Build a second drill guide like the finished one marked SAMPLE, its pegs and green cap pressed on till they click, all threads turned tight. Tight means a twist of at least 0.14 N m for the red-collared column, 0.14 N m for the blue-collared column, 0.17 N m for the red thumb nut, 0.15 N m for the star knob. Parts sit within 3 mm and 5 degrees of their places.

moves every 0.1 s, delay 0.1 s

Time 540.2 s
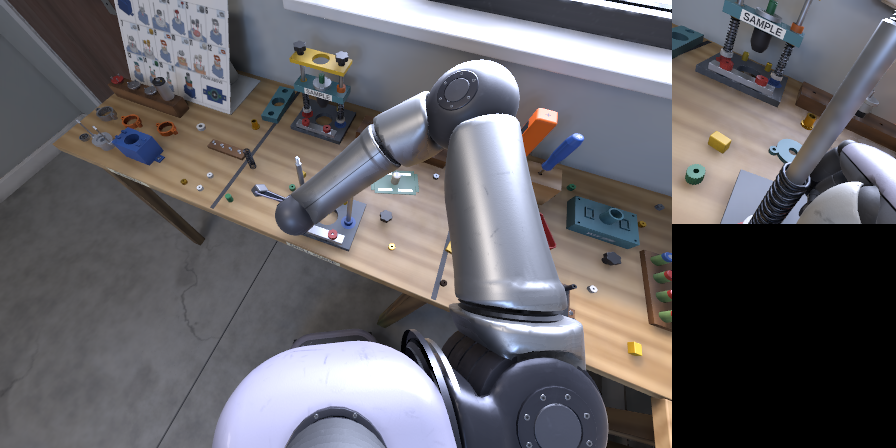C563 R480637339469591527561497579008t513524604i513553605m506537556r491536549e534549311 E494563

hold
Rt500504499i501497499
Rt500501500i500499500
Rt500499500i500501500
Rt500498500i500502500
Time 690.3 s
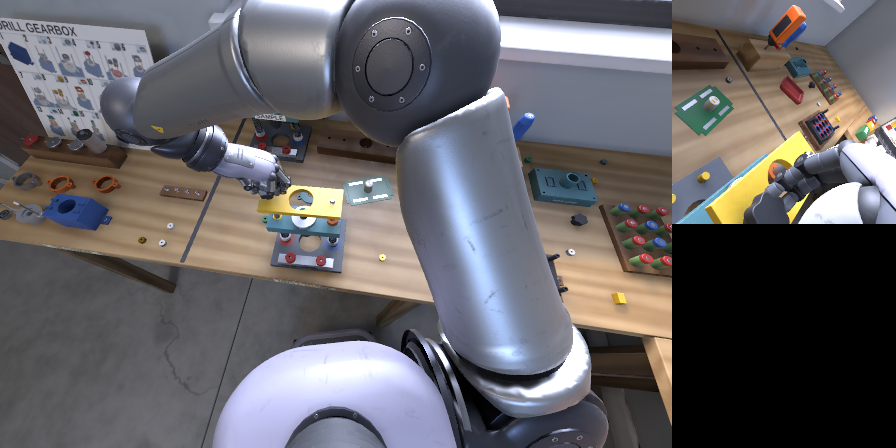C563 R468594317499600502600501496026t512518604i520556606m505557605r492536547e509523289 E494563

R499500499499579500500e519534535
R499500499499579500500e531531534
R499500500499579500500e544530534
R499500500499579500500e556532533
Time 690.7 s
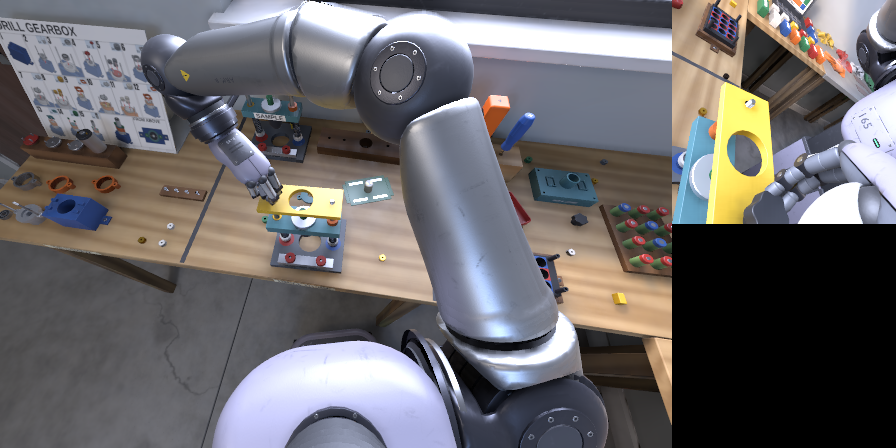C563 R467594316500600502562502422026t513518604i520557606m505557605r492536547e513534299 E494563

R499500500499579500500e566536530
R499500500499579500500e571533522
R499500500499579500500
R499500500499580500500
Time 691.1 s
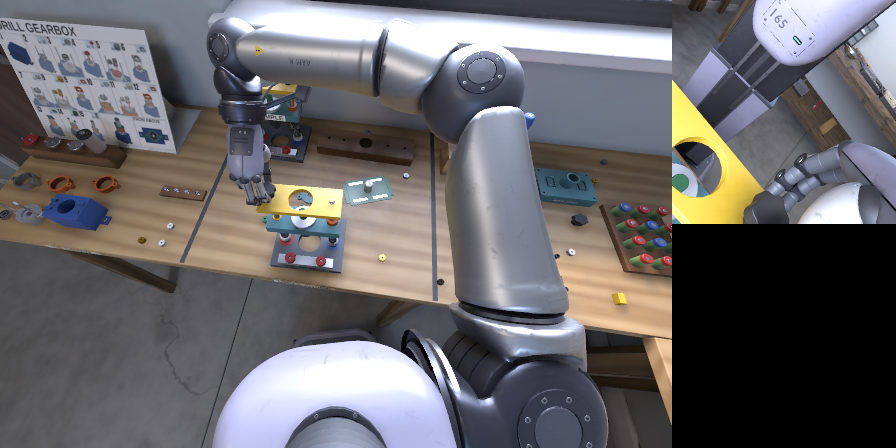C563 R467594317501600502481502402026t513518604i520557606m505557605r492536547e531544309 E494563

R499500500499579500500
R499499500499573501500
R499499500500563501500
R499499500500546501500
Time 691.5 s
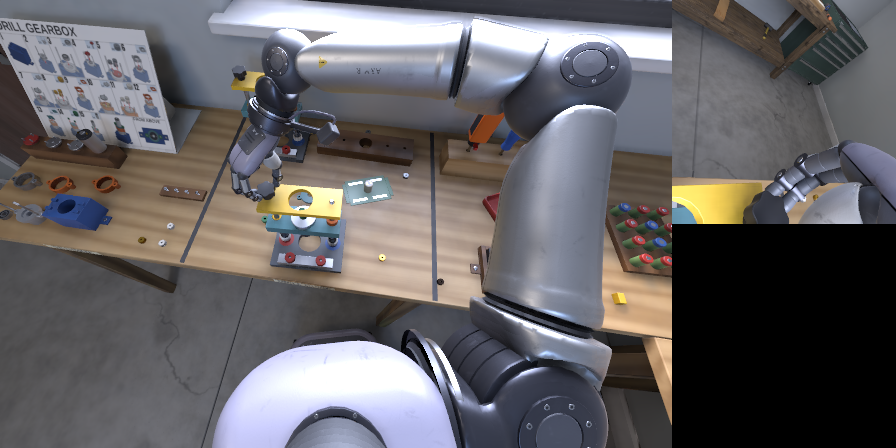C563 R467594317502600500414502449026t513518604i520557606m505557605r492536547e551541306 E494563

R499499499500527501500
hold
hold
hold
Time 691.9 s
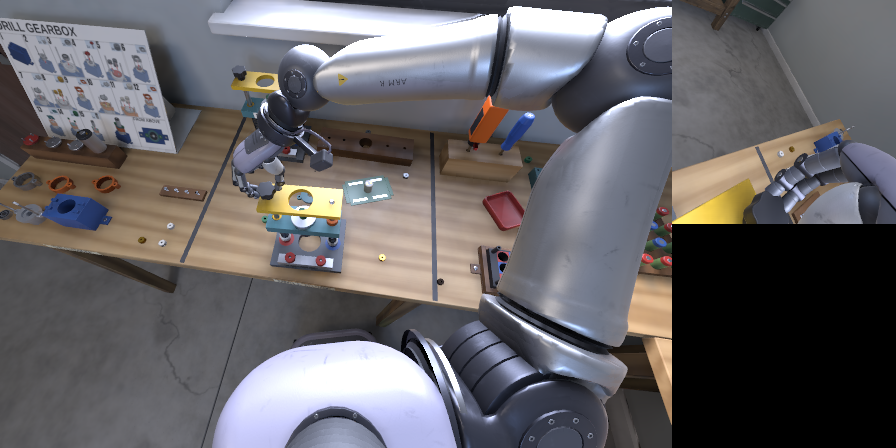C563 R467594317501600499403501478026t513518604i520557606m505557605r492536547e556533301 E494563

hold
R499500500500500500500
hold
Rt502510498i499493498m500497499
Rt501503500i500498500m500499500
Rt500499500i500501500m500501500
Rt500498500i500502500m500503500
R499500499t500497500i500504500m500504500
Rt500496500i500505500m500505500
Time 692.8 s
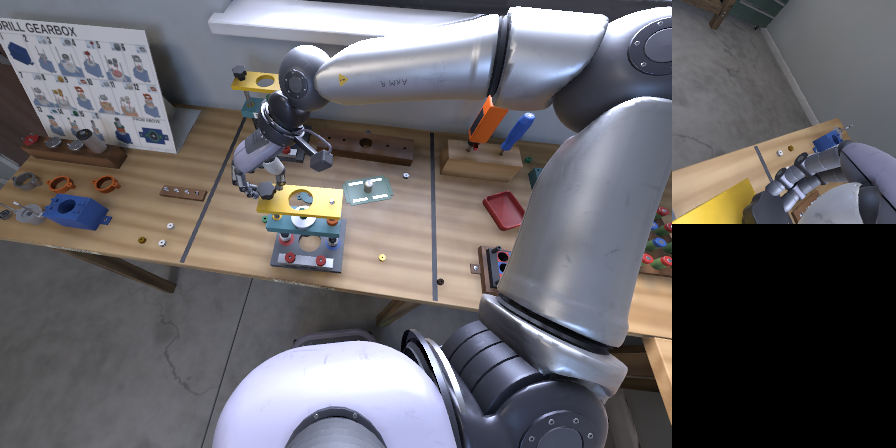C563 R467594317501600499402501478030t513516605i520559606m505559605r492536547e556533301 E494563

Rt500494500i500509500m500507501r500499504
Rt500496500i500506500r500498505
Rt500498500m500504500r500498506
Rr500499504
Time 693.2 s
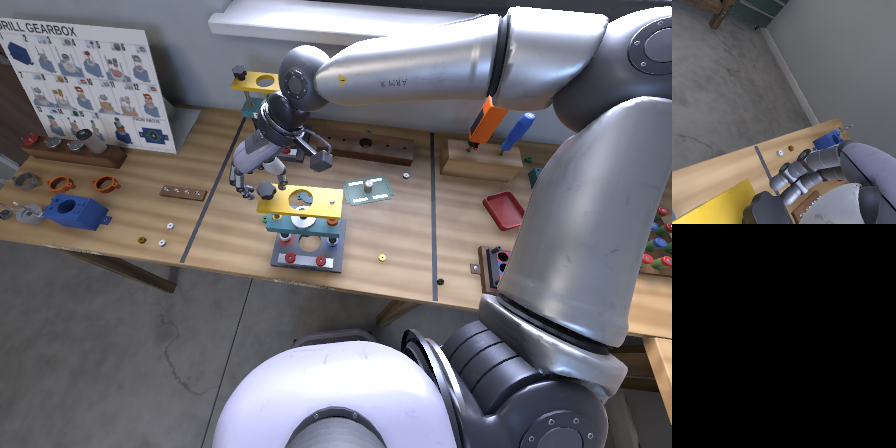C563 R467594317501600499402501478043t513511605i520567606m505566606r492535551e556533301 E494563

R499499499500497500500r500499503
R500499499501485501500
R500499499501469501500
R501500500501450501500r500500501
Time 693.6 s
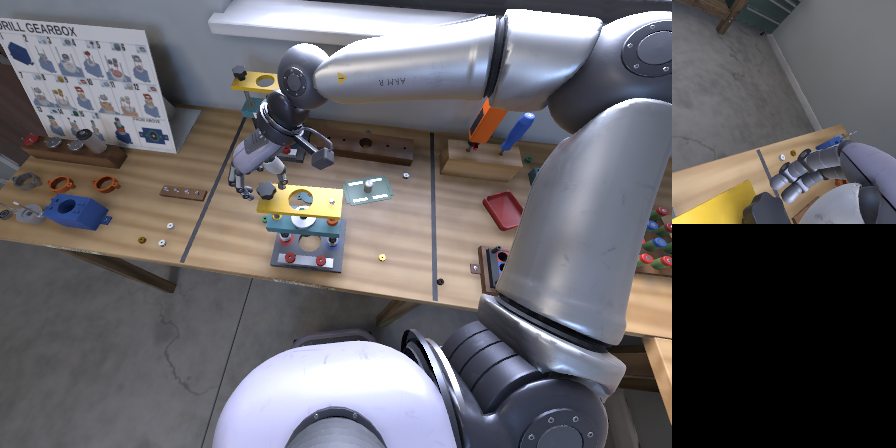C563 R467594317501600500405501470043t513511605i520567606m505567605r492534555e556534302 E494563

R500500500500435500500
R499500500500426500500
R498499499499423500500
R499499498499421500500
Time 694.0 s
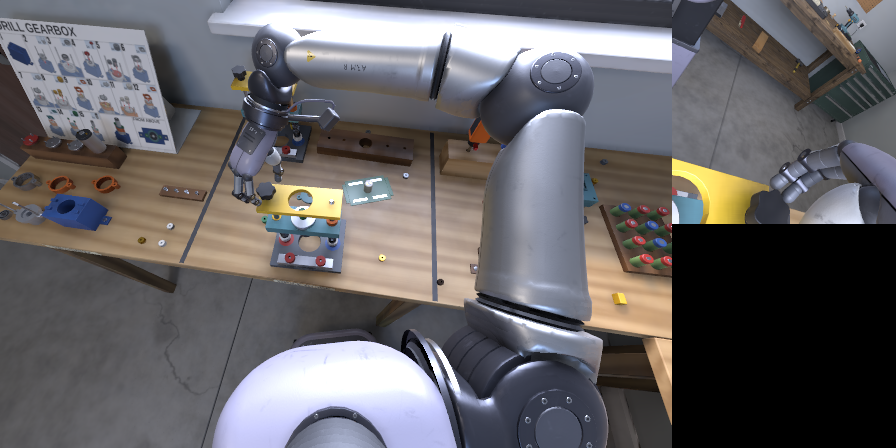C563 R467594317501600501445501417043t513511605i520567606m505567605r492534556e547544308 E494563

R499499498499421500500
R500499498499421500500
R499499498500421499500e446495489
R499499498500421499500e453478481
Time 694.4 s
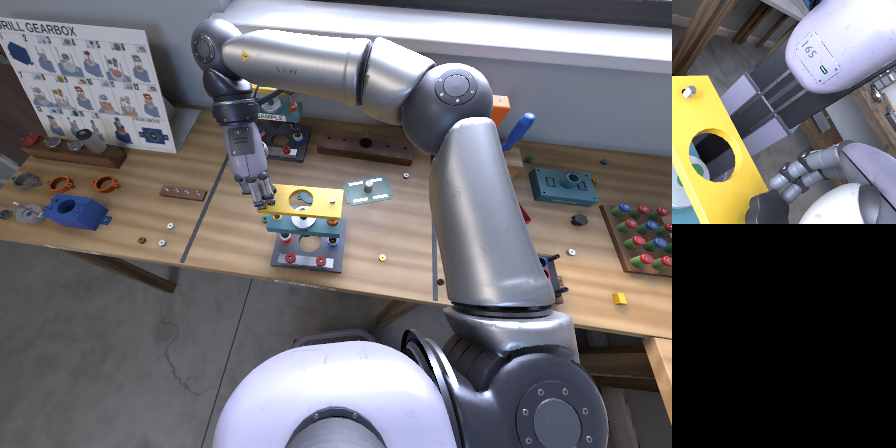C563 R467595317499600500527501404043t513511605i520567606m505567605r492534556e528549310 E494563

R500498499501421499500e462467477
R500498499501421499500e471457471
R501499499500421499500e481452467
R501499499500421498500e493455470
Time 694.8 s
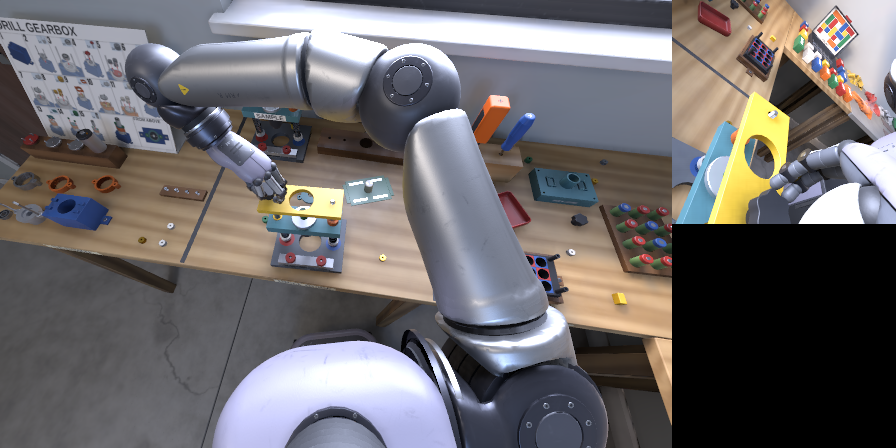C563 R467594317499600501591502459043t513511605i520567606m505567605r492534556e515541304 E494563

R502499499500422498500
R501499499500422498500
R501499500500421499500
R500499500500421499500
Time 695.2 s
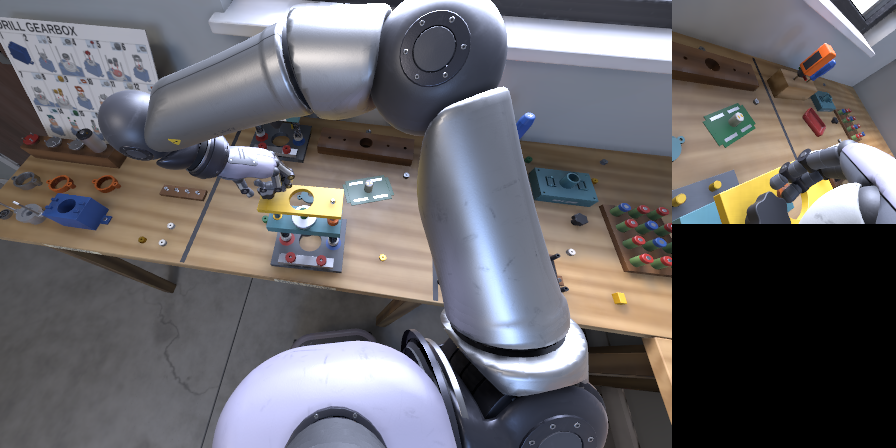C563 R467594317500600500591500542043t513511605i520567606m505567605r492534556e515528297 E494563

R500499499500421499500
R500499498500421499500
R500499498500421500500
R500499498500421500500
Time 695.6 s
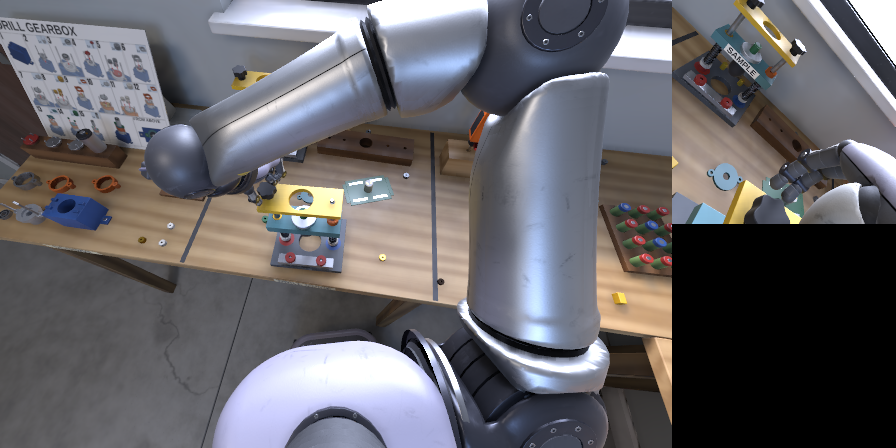C563 R467594317500600500527500596043t513511605i520567606m505567605r492534556e530524298 E494563

R500499498500422500500
R500499499501424500500
R500499499501427500500
R499499500501434501500
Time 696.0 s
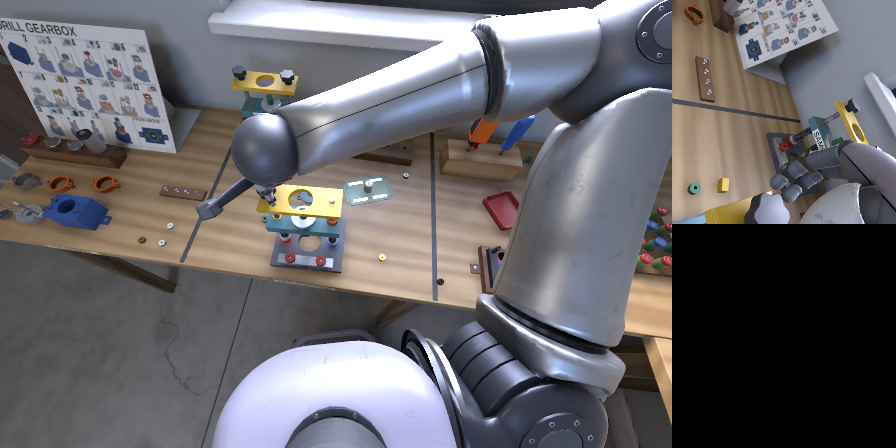C563 R467594317501600499445501584043t513511605i520567606m505567605r492534556e551530300 E494563

R499499500501444501500
R498499501501461502500
hold
hold
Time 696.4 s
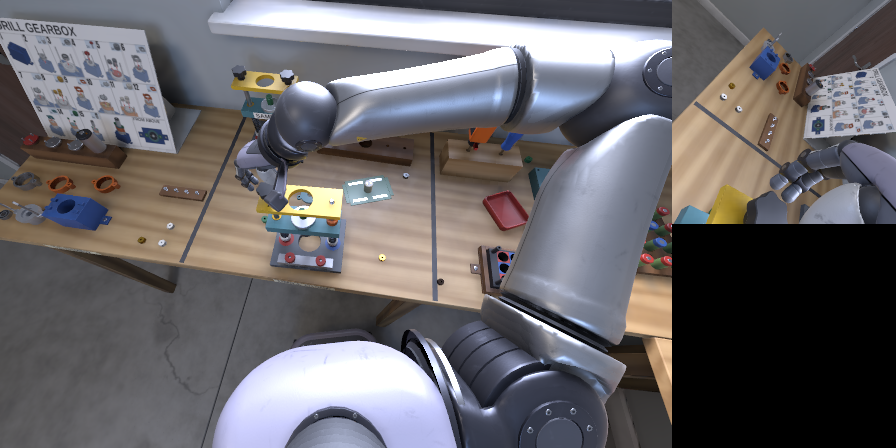C563 R467594317500600500408500540043t513511605i520567606m505567605r492534556e562539302 E494563

hold
hold
hold
Rt500504500i499496499m500497500
Rt500512500i499487499m500489500
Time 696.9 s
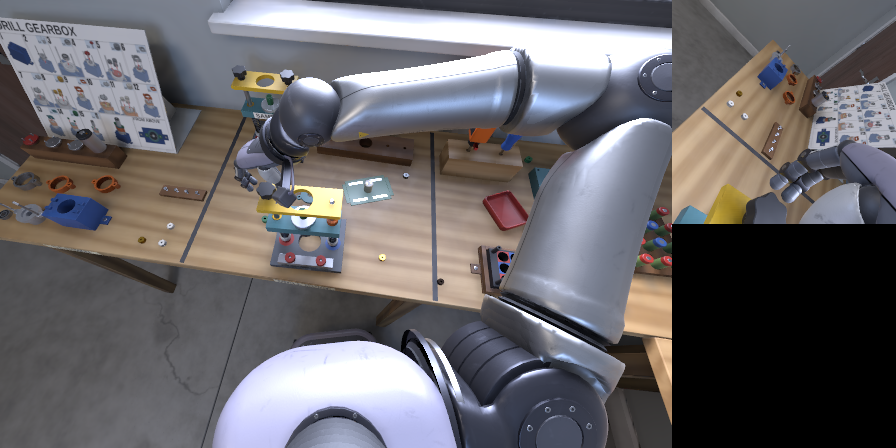C563 R467594317500600500407500536043t513511605i520567606m505567605r492534556e563541302 E494563

Rt500512500i500488500m500488500
Rt500501500i500499500m500499500
Rt500505498i500499499m500500499r500500499
Rt501510497i499496498m500498498r500500497
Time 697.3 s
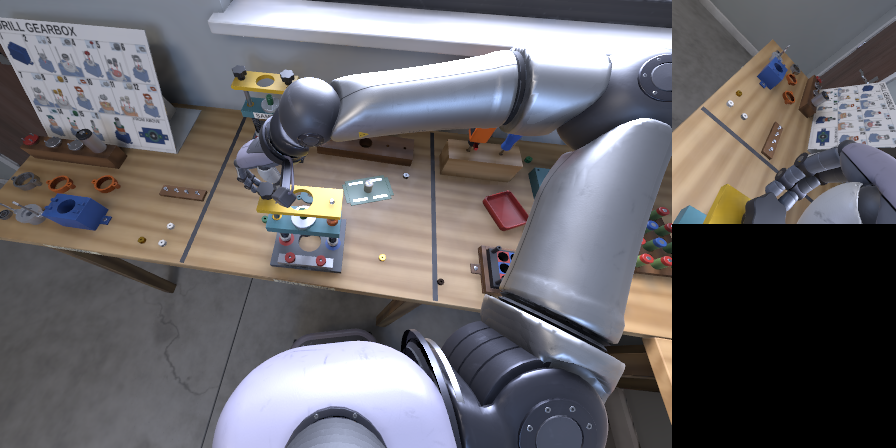C563 R467594317500600500407500536029t513517605i520559606m505560605r492534556e563541302 E494563

R500500499500501500500t501513497m500495498
R500500499500513500500t501511498i499495499
R500500499500527499500t501511498i499494499m500495499r500500498
R500500499500545499500i499493499r500500498
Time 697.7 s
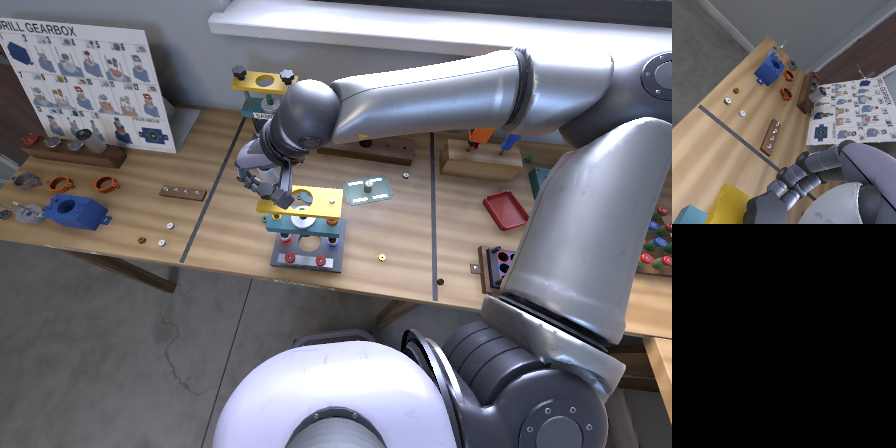C563 R467594317500600500409500542026t513520604i520559605m506559604r492534553e563540302 E494563

R499500499500558499500r500500498e466467493
R499500499501568500500m499494499r500500498
R499500500501574500500
R499500500502577500500r500500498
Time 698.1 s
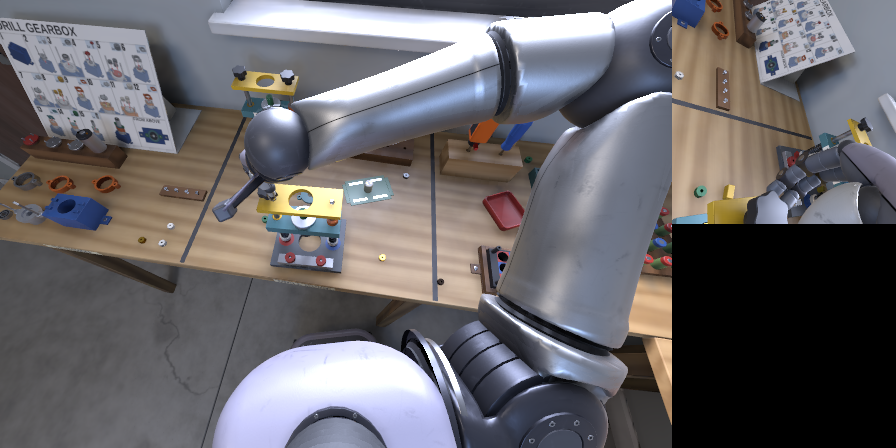C563 R467594317501600499450502587026t512520604i520559605m505559605r492534550e554531300 E494563

R499500500502579500500
R500500500502579500500
R500500500502579500500t502512497m500496499r500501499
R500500499501579500500
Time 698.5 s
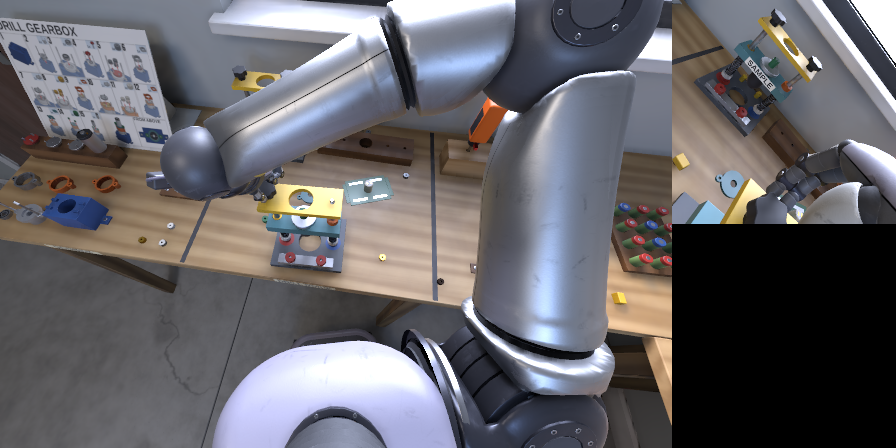C563 R468594317500600499533501594026t512519604i519558605m505558605r492534549e533524297 E494563

R499500499501579500500
R499500499500579500500
R499500500500579500500i500495499r500501499
R500500500500578500500
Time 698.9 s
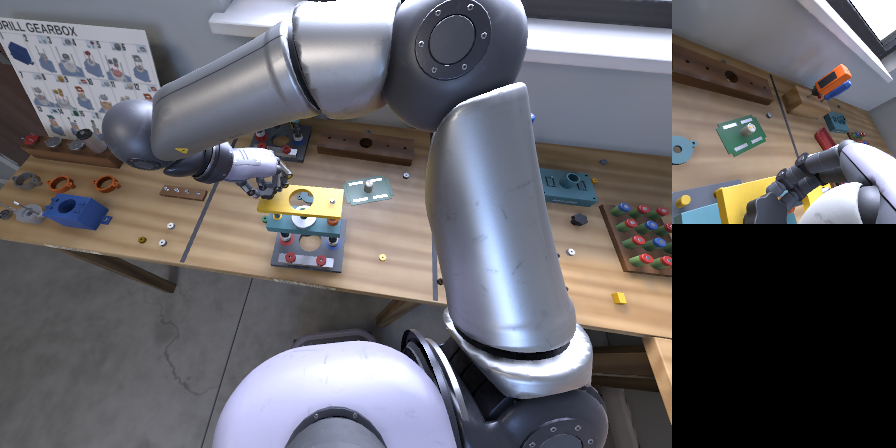C563 R468594317500600500593500536026t512520604i519558605m505558605r492535548e517527296 E494563

R500500500500578500500
R500500500500578500500
R500500500500578500500
R500500500500579500500e523515518
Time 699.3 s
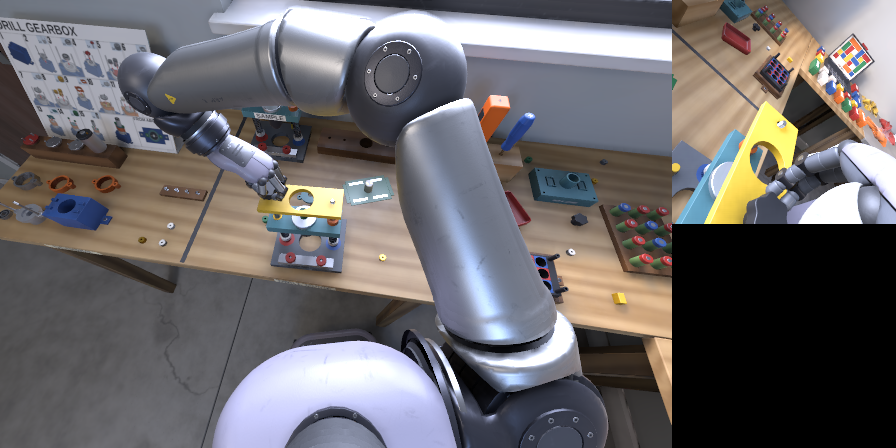C563 R468595317500600501588500453026t512520604i520558605m505559605r492536547e511533298 E494563

R500500500500579500500e540519524
R500500500500579500500e557526529
R500500500499579501500e569532528
R500500501499580501500e576534522
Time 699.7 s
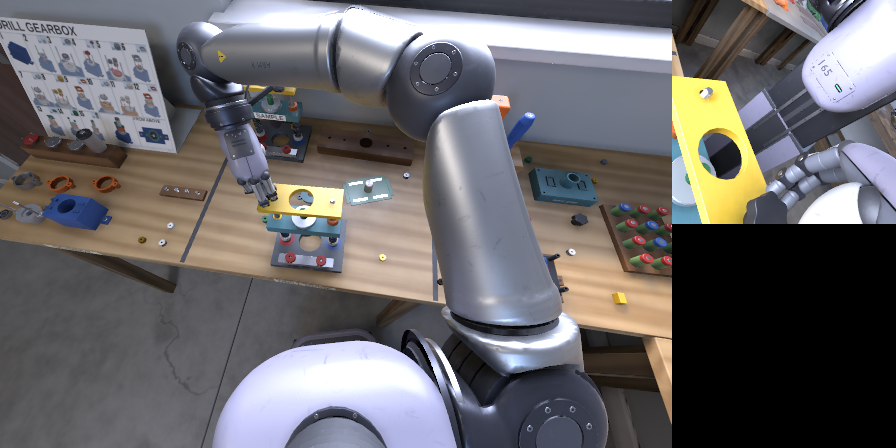C563 R467595317500600501522501402026t512520604i520558605m505559605r492536547e521539305 E494563

R501500501499580501500e576524511
R501500500500580501500
R500500500500579501500
R500500500500572501500t503511498i499493498m500494498r500501500
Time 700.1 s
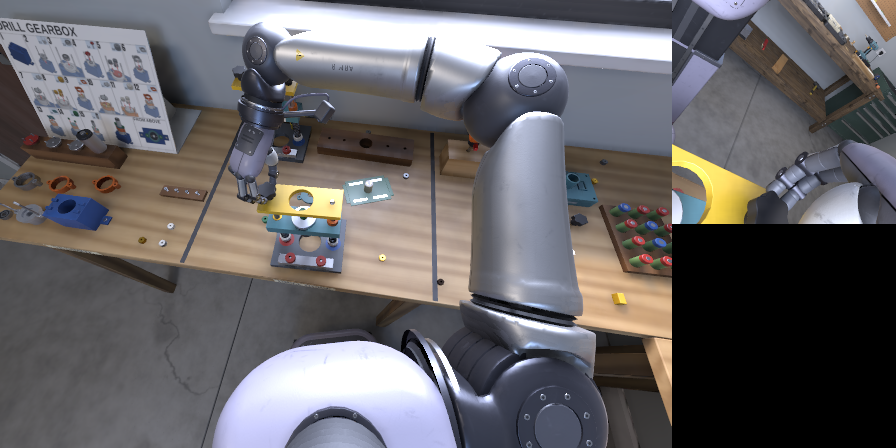C563 R467595317502600501440501420026t512521604i520559605m505559605r492536547e544546310 E494563

R500500500500562502500
R500499499500544502500
hold
R500500499501511501500
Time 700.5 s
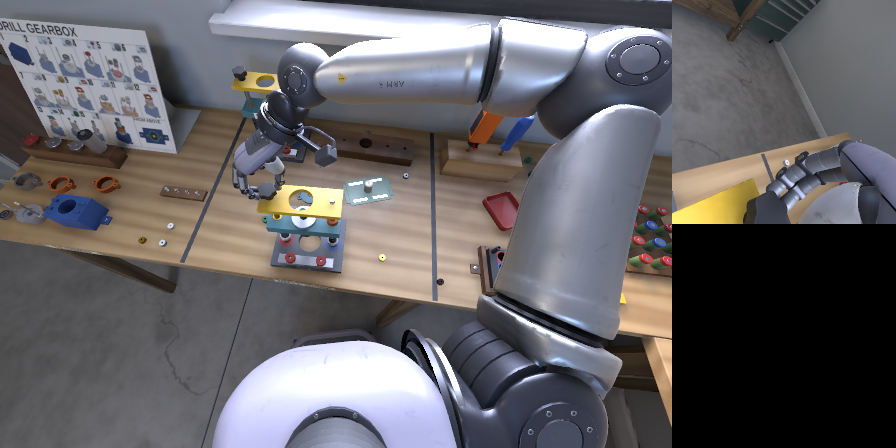C563 R467595317501600499404501472026t512520604i520558605m505559605r492537547e557538303 E494563

hold
hold
hold
Rt503510498i499494499m500495499
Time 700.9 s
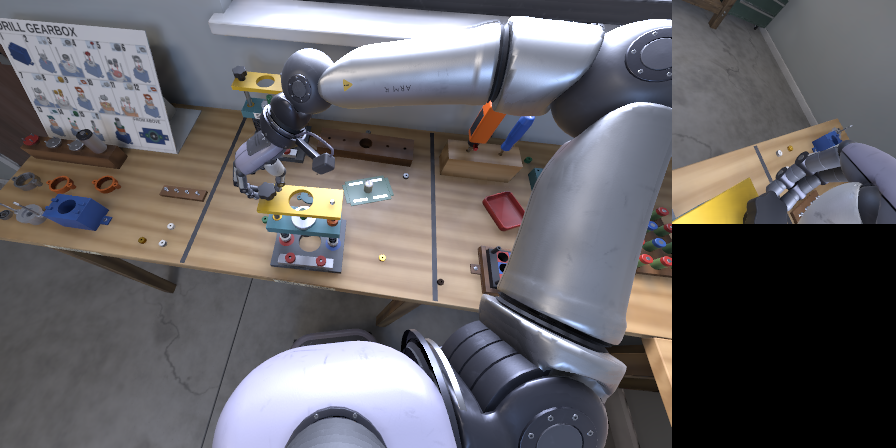C563 R467595317500600500402500478026t512520604i520558605m505559605r492537547e558536302 E494563

Rt501505499i499497499m500498499
Rt500499500i500501500m500501500
Rt500498500i500502500m500502500
Rt500497500i500503500m500503500
Rt500496500i500504500m500504500
Rt500493500i500506500m500506500r500499503
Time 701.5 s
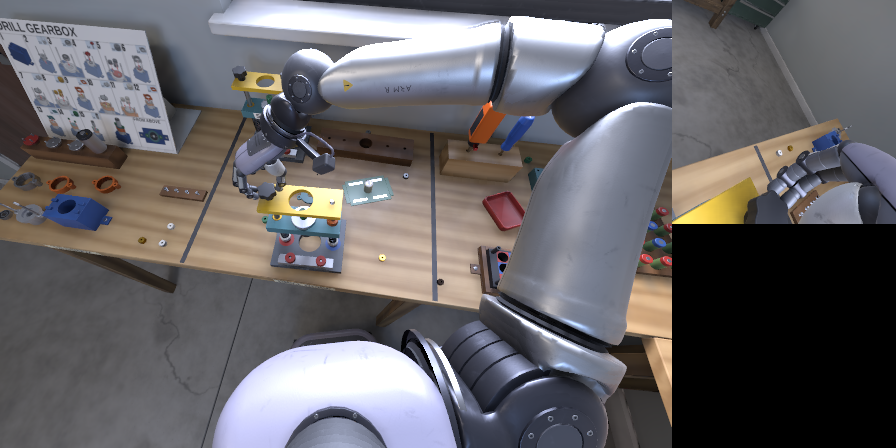C563 R467595317500600500403500478030t512518604i520561605m505561605r492537547e558535302 E494563

Rm500504500r500498505
Rr500498506
Rm500501500r500499505
hold
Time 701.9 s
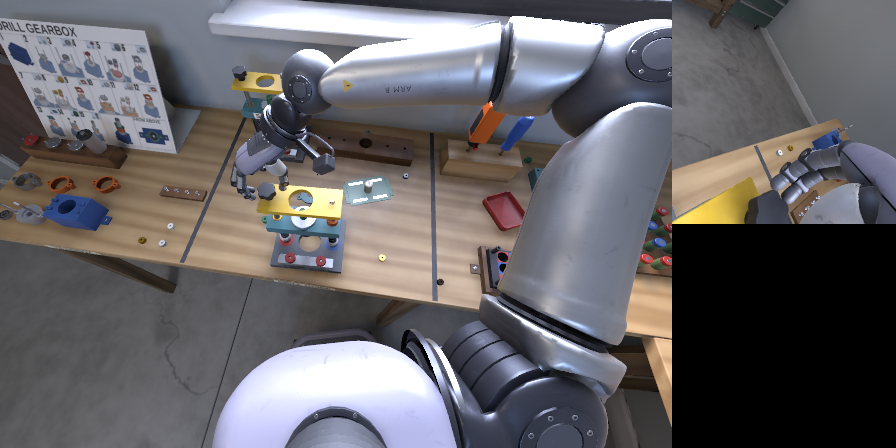C563 R467595317500600500403500478042t512512604i520566605m505566605r492535552e558535302 E494563

R499499500500490500500r500500502
R499499500500476500500
R499500500500457499500
R499500500500440499500
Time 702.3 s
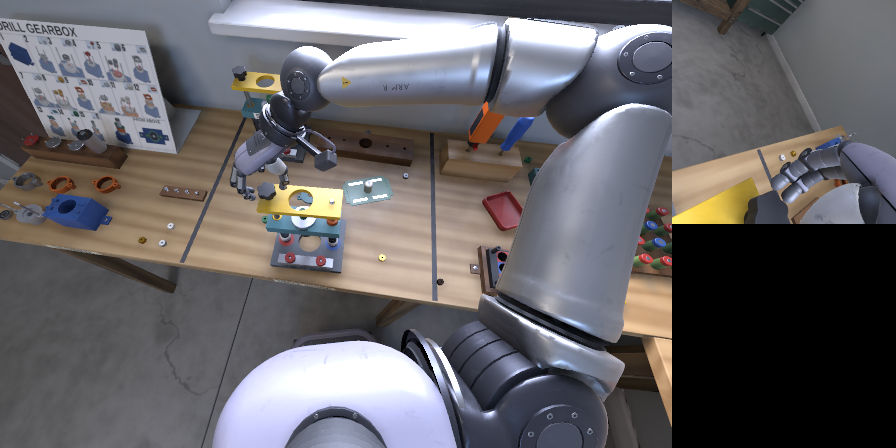C563 R467595317500600501405500469043t512512604i520567605m505567605r492534555e557538303 E494563

R499500499499429500500
R499499499499424500500
R499499498499422500500
R499499498499421500500
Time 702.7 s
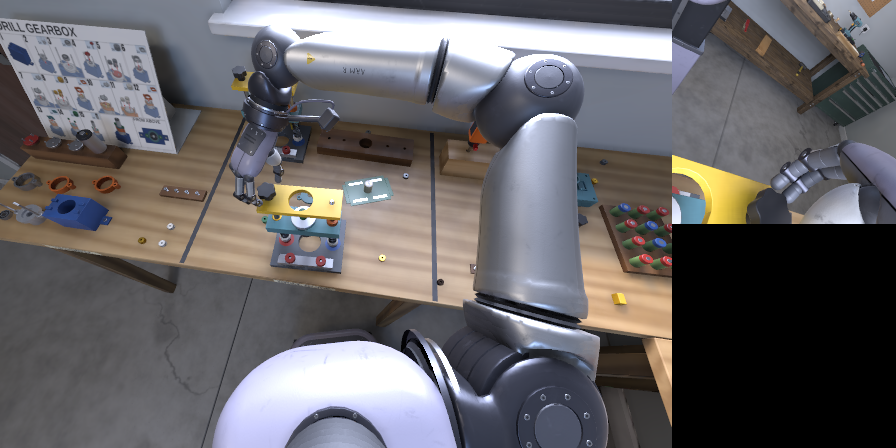C563 R468595317501600501447501415043t512511604i520567605m505567605r492534555e545547310 E494563

R499499498499421500500
R499499498499421499500e442496490
R499499498500421499500e449481483
R500499498500421499500e459468477
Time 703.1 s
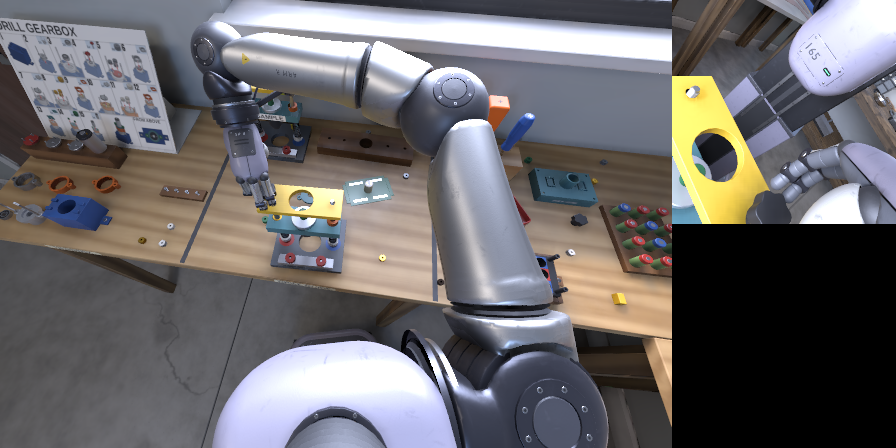C563 R468595317499600501519501402043t512511604i520567605m505567605r492534555e525550310 E494563

R500498498500421499500e467458472
R500499499500421499500e477452468
R501499500500422498500e489454470
R502499500500421498500
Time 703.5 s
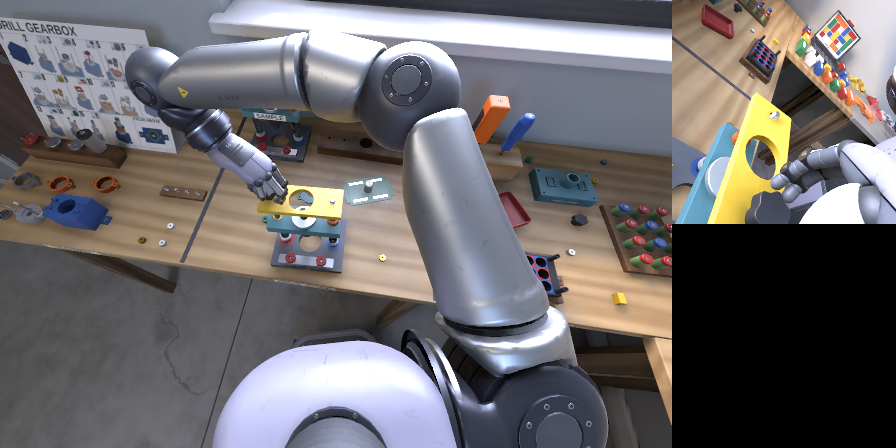C563 R467595317499600501592501461043t512511604i520567605m505567605r492534555e514539302 E494563

R502499500500421498500
R501499499499421499500
R500499499500421499500
R500499499500421499500
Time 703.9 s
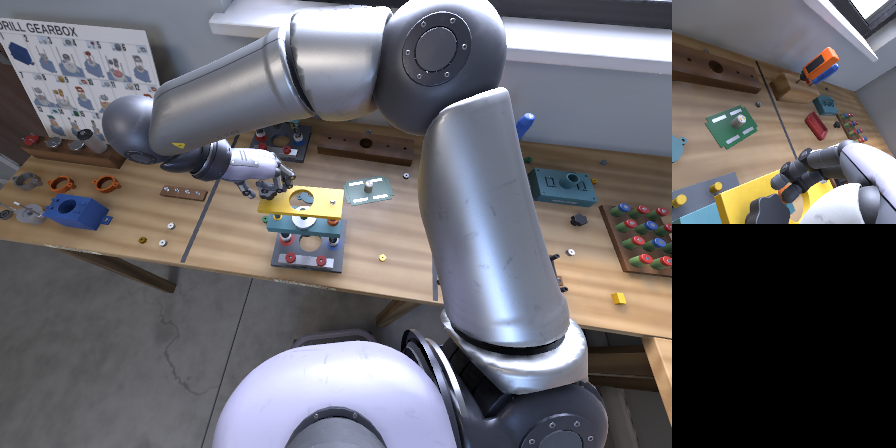C563 R468595317500600500590500544043t512511604i520567605m505567605r492534555e517528297 E494563

R500499499500421500500
R500499498500421500500
R500499498500422500500
R500499498500422500500
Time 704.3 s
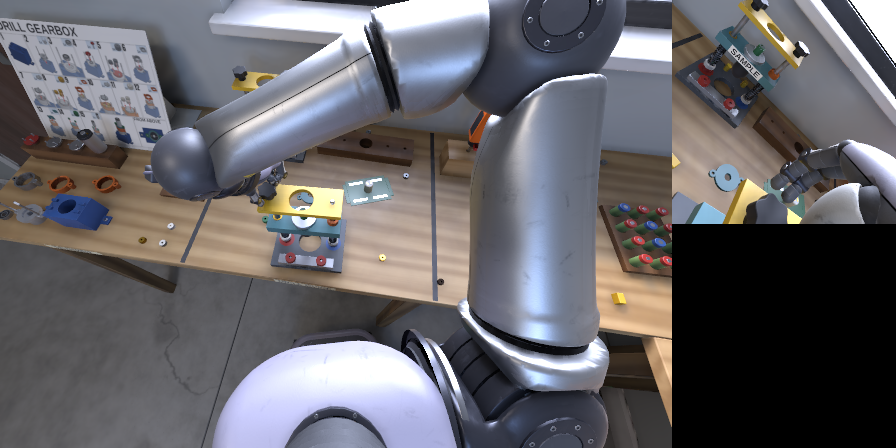C563 R468595317500600500524500597043t512511604i520567605m505567605r492534555e533525299 E494563

R499499498501422500500
R500499499501423500500
R500499500501429500500
R499499500501439501500
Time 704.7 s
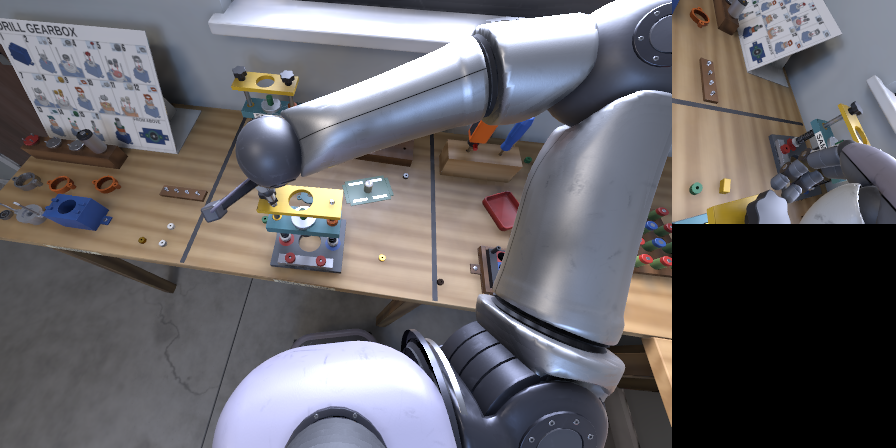C563 R467595317501600499443502582043t512511604i520567605m505567605r492534555e554532301 E494563

R498499501501455502500
R498499501501473502500
hold
hold
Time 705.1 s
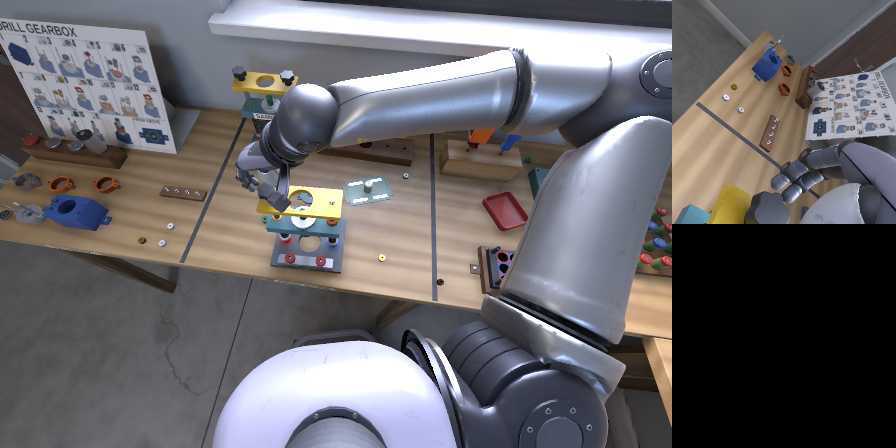C563 R467595317500600500408500539043t512511604i520567605m505567605r492534555e563540302 E494563

hold
hold
Rt500501500i500499500
Rt500509500i500491500m500491500
Rt500512500i500488500m500489500
